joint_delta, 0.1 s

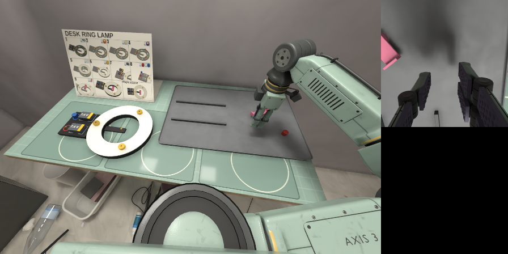R joints 88 99 -78 110 104 -98 -57, 612 -237 86, 0 1 -100, -99 16 0, 34. Torso joints 587. Base. Head 3 52. Camera 231 3 509, 62 3 -79, 5 -100 0

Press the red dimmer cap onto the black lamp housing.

R529505483433486502402500 B500500500 E501500
